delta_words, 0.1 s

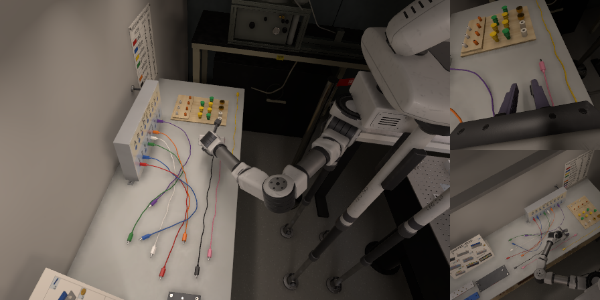R 17 892 864, 4 71 70, 100 0 -6, 29. Base. Camera 1760, 6 74 67, 100 -9 0

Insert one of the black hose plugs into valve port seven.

R right 14 down 17 near 2 cw 1 B500500500
